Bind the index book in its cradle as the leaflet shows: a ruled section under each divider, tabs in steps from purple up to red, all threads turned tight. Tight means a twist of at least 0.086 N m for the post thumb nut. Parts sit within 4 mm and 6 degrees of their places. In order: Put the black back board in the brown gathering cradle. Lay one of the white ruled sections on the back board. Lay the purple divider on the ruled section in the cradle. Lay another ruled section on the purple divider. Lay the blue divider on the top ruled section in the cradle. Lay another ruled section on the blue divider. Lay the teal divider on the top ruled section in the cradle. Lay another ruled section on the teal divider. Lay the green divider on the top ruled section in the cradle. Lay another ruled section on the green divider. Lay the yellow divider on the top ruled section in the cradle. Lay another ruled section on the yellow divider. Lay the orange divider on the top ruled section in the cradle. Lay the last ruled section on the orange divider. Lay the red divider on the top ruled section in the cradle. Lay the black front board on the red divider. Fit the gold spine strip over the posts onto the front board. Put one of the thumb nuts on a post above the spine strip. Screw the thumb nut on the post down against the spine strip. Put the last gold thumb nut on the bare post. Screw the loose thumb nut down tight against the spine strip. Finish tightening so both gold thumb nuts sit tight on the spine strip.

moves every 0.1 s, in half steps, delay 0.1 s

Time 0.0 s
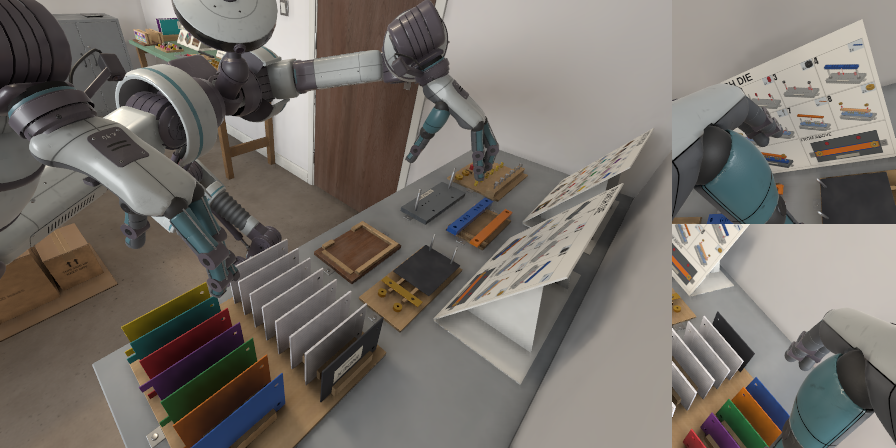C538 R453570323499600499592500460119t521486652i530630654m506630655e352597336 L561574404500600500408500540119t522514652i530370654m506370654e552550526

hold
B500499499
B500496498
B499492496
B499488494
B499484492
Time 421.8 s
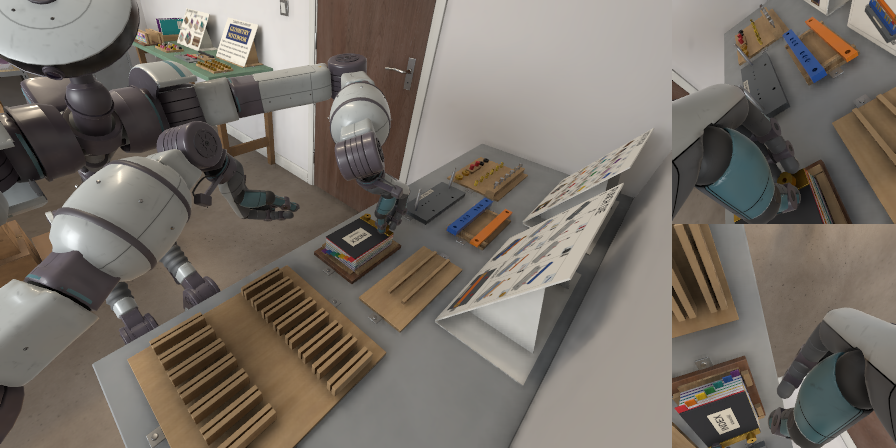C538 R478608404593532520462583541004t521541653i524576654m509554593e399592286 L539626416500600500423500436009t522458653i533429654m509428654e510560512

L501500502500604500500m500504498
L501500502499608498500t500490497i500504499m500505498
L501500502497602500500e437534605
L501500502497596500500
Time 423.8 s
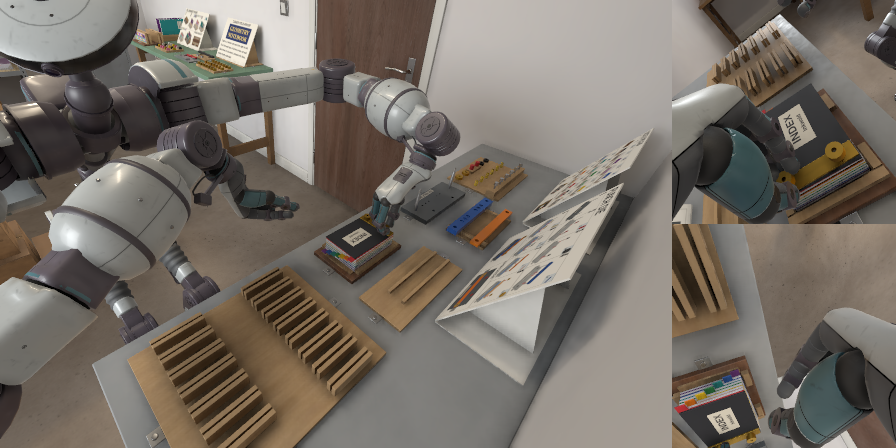C538 R478608404593532520462583541004t521541653i524576654m509554593e399592286 L539626417501600499579500561008t521457653i534429654m509428654e503567526

L499500496503612500500
L499498496506610501500e537482403
L498500497506578501500
L498498497506534501500
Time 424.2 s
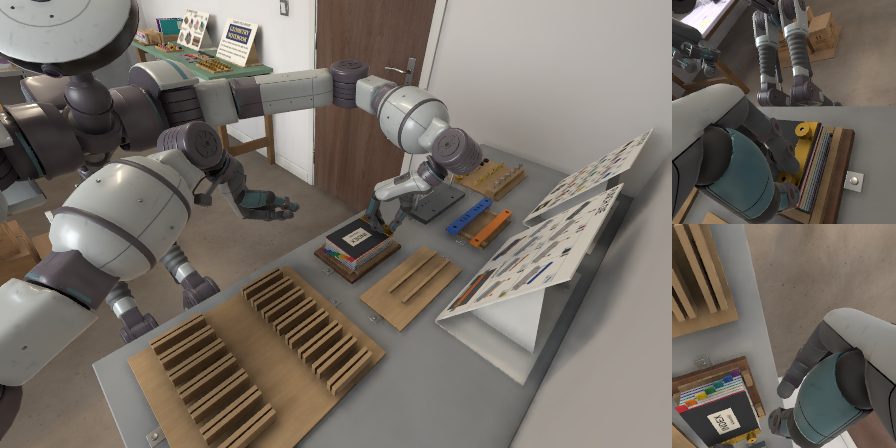C538 R478608404593532520462583541004t521541653i524576654m509554593e399592286 L539626416500600499598500482008t522457653i534429654m509428654e513563504

L496498498503508500500
hold
Lt499491497i499503499m500504499
Lt500496499i499501500m500502500
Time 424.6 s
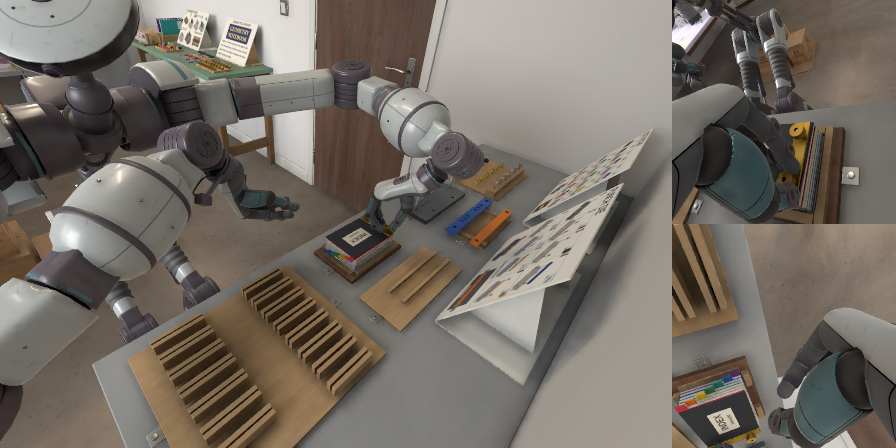C538 R478608404593532520462583541004t521541653i524576654m509554593e399592286 L539626416500600500598500479008t522458653i534429654m509429654e514563502

L496498498502504499500t500501500i500499500m500499500
L499498498500502500500
L499498498500496500500i500499500
L499498498500464500500t499500500i500499500m500498500
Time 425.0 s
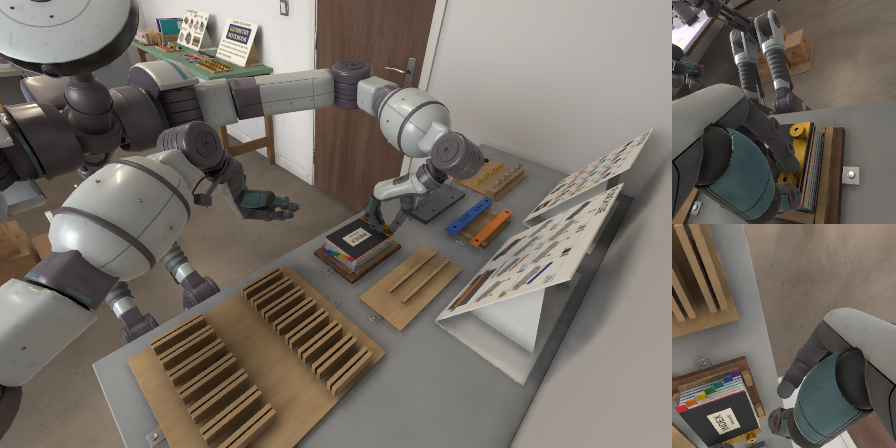C538 R478608404593532520462583541004t521541653i524576654m509554593e399592286 L539626416500600500598500478012t522460653i534428654m509427654e514563502

L497500500500422500500t500501500i500498500m500498500e482504557
L500500503498396501500t500504500i500496500m500495500
L500498503498390501500t500504499i500496499
Re501500502 L500500503497390500500t500503499i500498500e451514603
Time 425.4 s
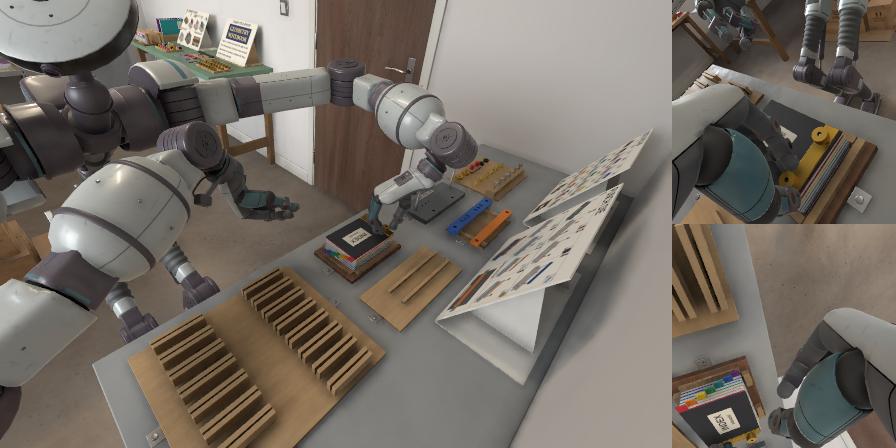C538 R478608404593532520462583541004t521541653i524576654m509554593e399592286 L539626416500600501593499537018t522462653i534424654m509424654e510564512

L500498500496390498500t500501500i500498500m500498500
L500498500494396499500
L500498503494406499500
L500500503497414500500t500499500i500499500
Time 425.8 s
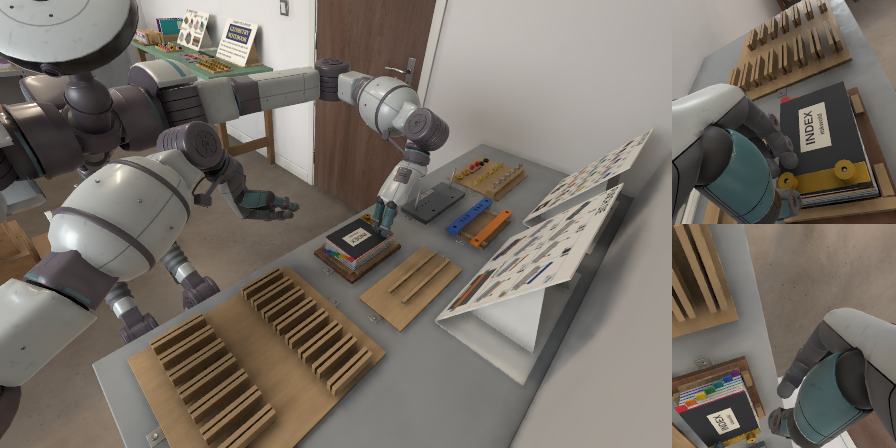C538 R478608404593532520462583541004t521541653i524576654m509554593e399592286 L539625416500600502531498595022t521464653i534422654m509421654e497569536

L498500501497422500500
L499498498496426498500
L500498500496428498500
L500500500498430497500
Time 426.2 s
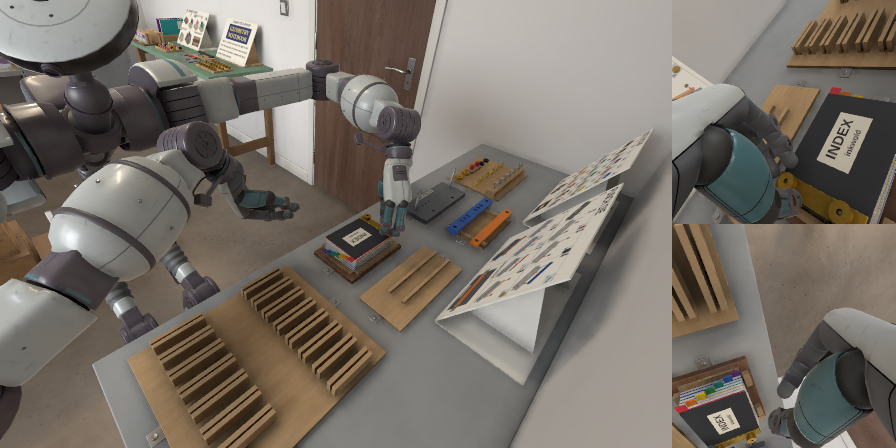C538 R478608404593532520462583541004t521541653i524576654m509554593e399592286 L539625416499600501475499597022t522463653i534421654m509421654e490572545

L500500500499430498500
L500500500499428498500
Re501500502 L500500500500426497500e507490493
L499500498500424497500
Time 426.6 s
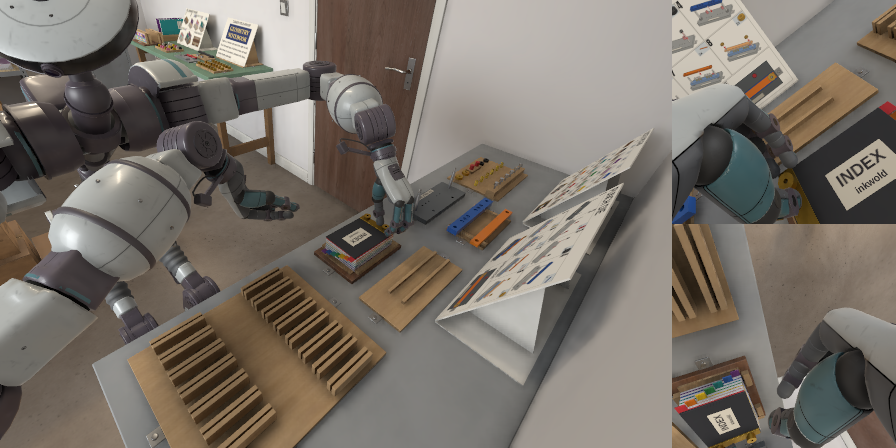C538 R478608404593532520462583541004t521541653i524576654m509554593e399592286 L539626416499600500429499570022t521463653i534421654m509421654e489572546

L499498498500422497500
L499500498502418499500
L502500499503412498500
L502500499503404498500
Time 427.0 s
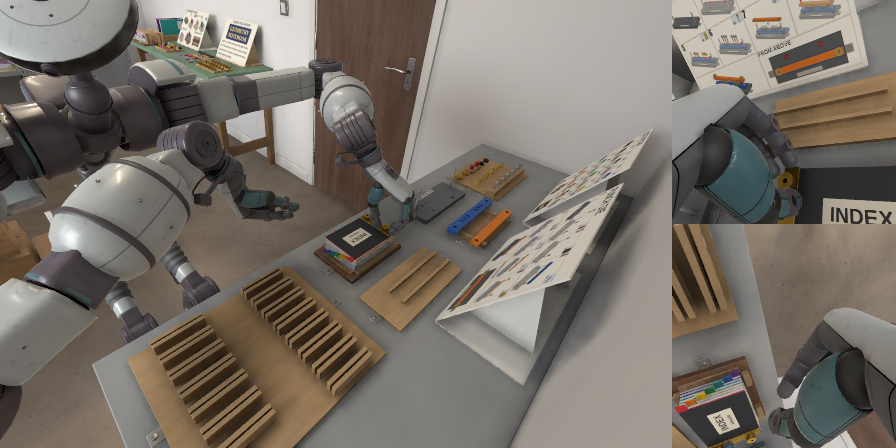C538 R478608404593532520462583541004t521541653i524576654m509554593e399592286 L539625416499600499401499516022t521463653i534421654m509421654e497568536

L499500498504398499500e564470396
L500500497504394499500e561462386
L500500497504392499500e555464383
L499500498504414499500t500497500i500502500m500502500
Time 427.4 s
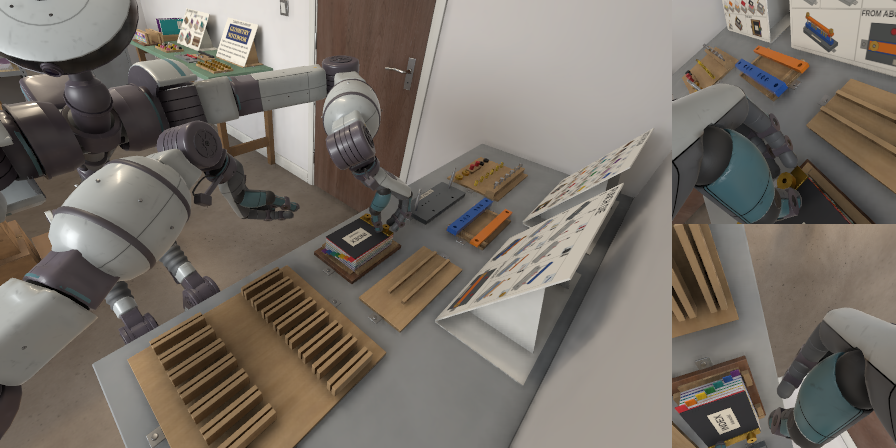C538 R478608404593532520462583541004t521541653i524576654m509554593e399592286 L539626416500600497419498441022t521463653i534421654m509421654e509562515

L499500498506456501500t500496500i500503500m500504500
L501500502506486501500t500496500i500503500
Lt500496500i500504500m500504500
Lt500501500m500504500
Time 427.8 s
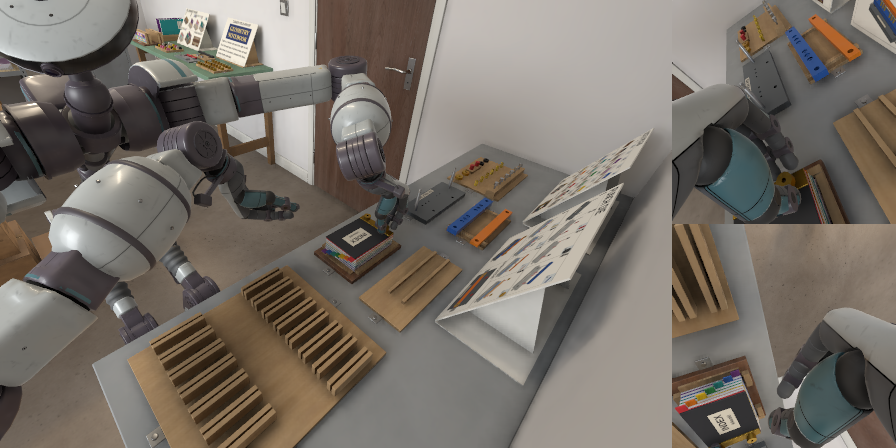C538 R478608404593532520462583541004t521541653i524576654m509554593e399592286 L539626416500600500433500426015t522460653i534425654m509425654e511561509

Li500504501m500504501
Li500504501m500499501
L500500500500502500500i500505500
L500500500500528500500i499507499
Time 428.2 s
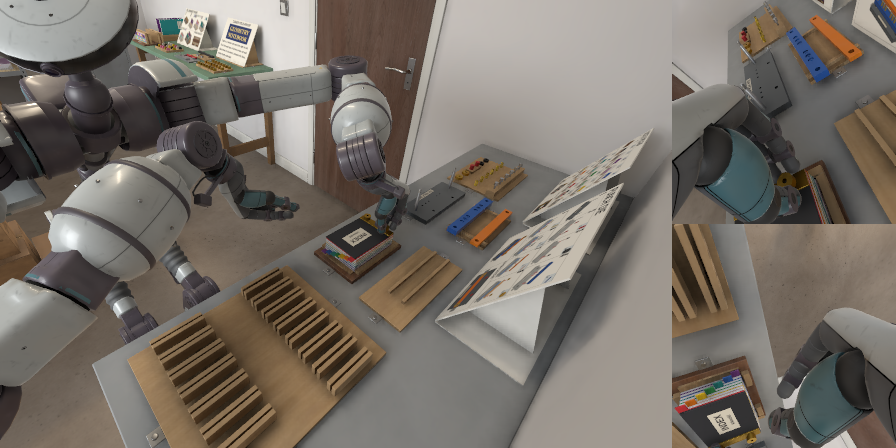C538 R478608404593532520462583541004t521541653i524576654m509554593e399592286 L539626416500600500432500426013t522461653i534429655m509426655e511561509

L500502500500572500500t500499500i499502499m500502499e472504564
L498500501500600500500t500495499i499502499m500504498
L497498502497606500500t501491498i499503499m500506498
L500498503497604500500t501489497i499506498m500506498e438532610
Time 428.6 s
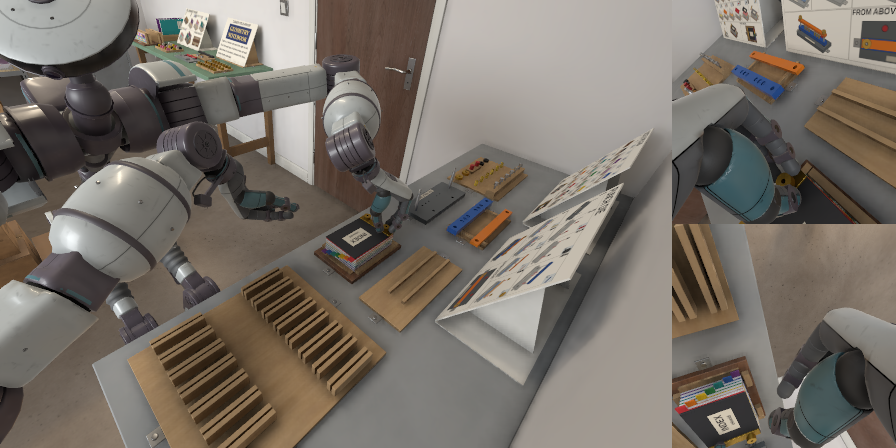C538 R478608404593532520462583541004t521541653i524576654m509554593e399592286 L539626416499600501404500472011t522460653i534431655m509427654e506562520

L500498503497600500500
L498498501497594500500t500489497i499507498m500505498
L500498503497586500500m500506498
L501498502496580501500
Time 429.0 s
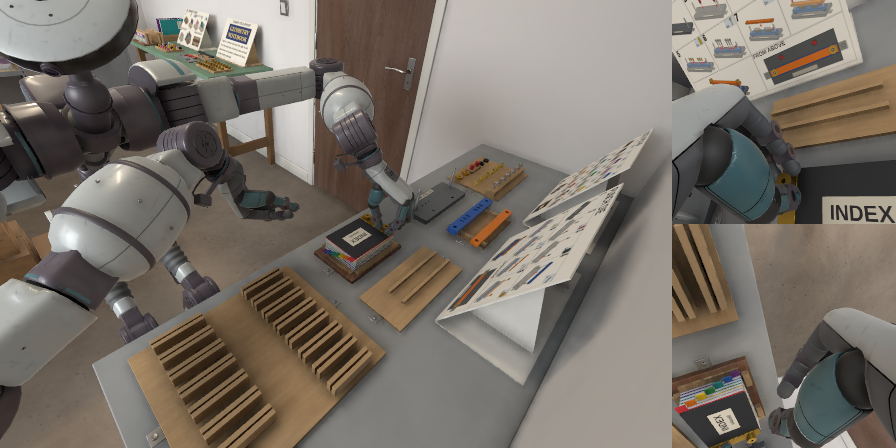C538 R478608404593532520462583541004t521541653i524576654m509554593e399592286 L539626416500600502413499550009t522459653i534432655m509428654e493570542

L501498502496576501500
L501498502496574501500
L503500500498574501500
L503500500498572501500
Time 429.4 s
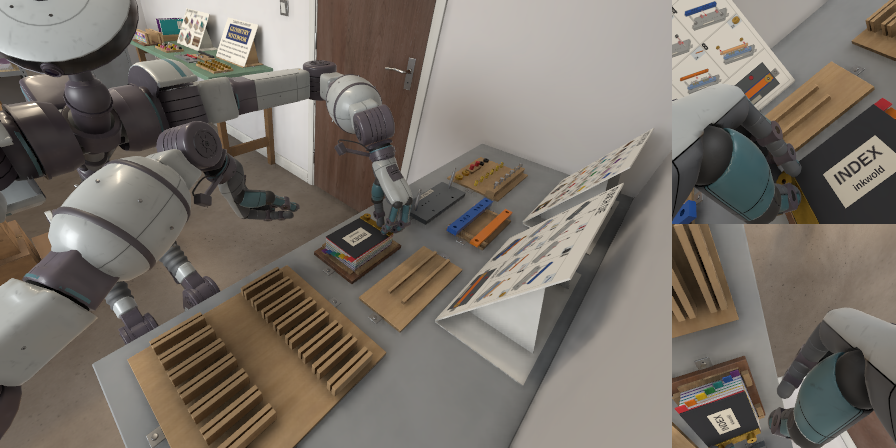C538 R478608404593532520462583541004t521541653i524576654m509554593e399592286 L539626416501600501453499588009t522459653i534432655m509428655e489572546

L503498500498572501500
Re501500502 L503500500500572503500e520486476
L502500499500572503500
L502498499500578503500
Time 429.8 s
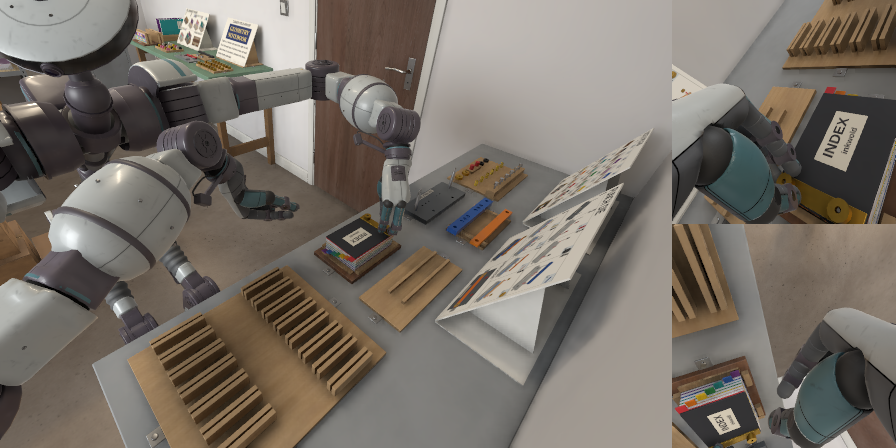C538 R478608404593532520462583541004t521541653i524576654m509554593e399592286 L539626416501600500505500600009t522460653i534432655m509429655e492570542

L502500499501584502500
L502500499501592502500e552482429
L502500499501602502500
L502500496501610502500e559478400
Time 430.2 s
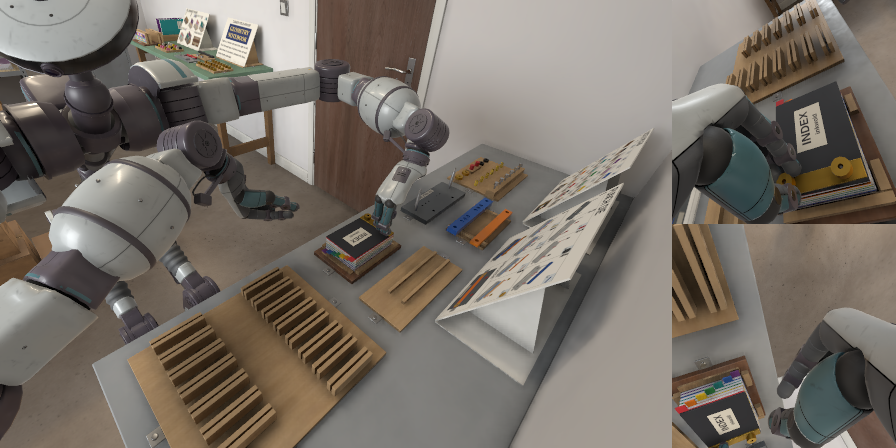C538 R478608404593532520463583541004t521541653i524576654m509554593e399592286 L539626417501600499567500574009t522460653i534432655m509429655e502568528

L502500496503612500500
L502498496504612499500e547482396
L501500494504612499500
L501500494506590501500e528488422
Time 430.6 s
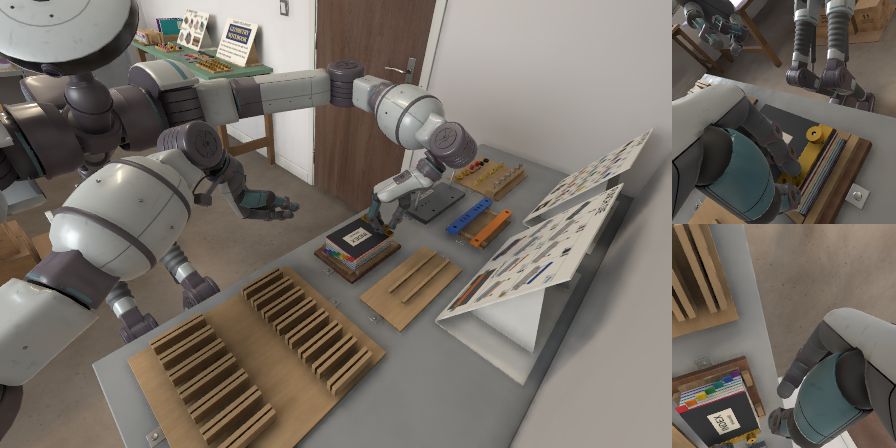C538 R478608404593532520462583541004t521541653i524576654m509554593e399592286 L539626417501600498600500510009t522459653i534432655m509429655e510565513

L501498494506546501500
L499498496503514500500
hold
hold
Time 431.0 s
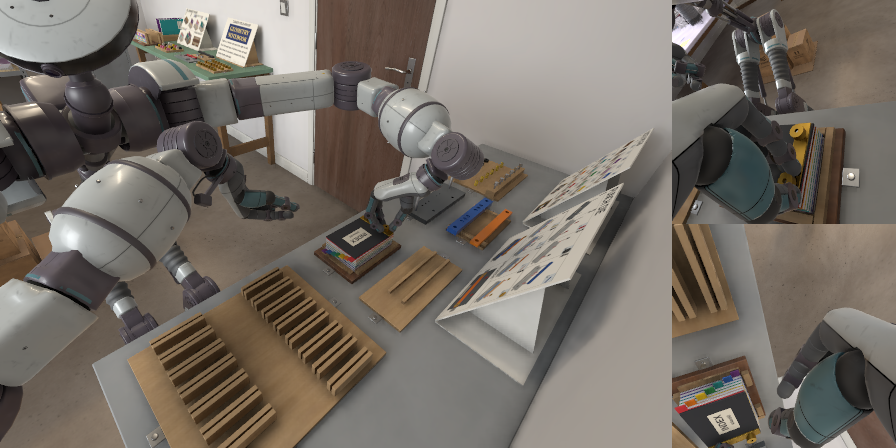C538 R478608404593532520462583541004t521541653i524576654m509554593e399592286 L539626417499600500598501479008t523459653i534432655m509429655e514564502

L499498496502502499500t499494499i499504499m500502499
Lt500499500i500501500m500501500
Lt500501500i500499500m500499500
L499498498500490500500
